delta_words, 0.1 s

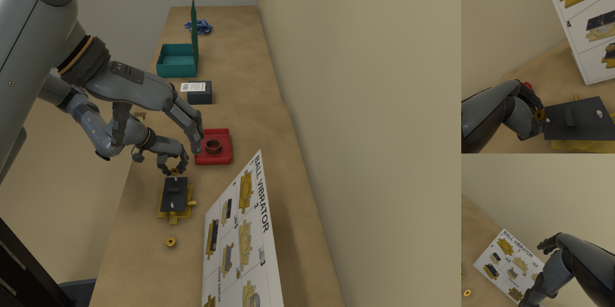R -117 305 371, 0 100 0, 99 0 13, 96, tips 17 -13 122, 29 106 123, 6 107 125, -18 107 121. L -178 688 674, 0 100 -1, -89 -1 -45, 19, tips 17 -28 123, 25 -65 125, 6 -64 125, -13 -42 57. Base. Camera 778, 0 68 74, 100 1 0

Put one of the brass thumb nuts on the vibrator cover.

R right 0t500500500 L down 5 tipaway 0 close 15t502486496i499507498m500507497r500500500 B500500500
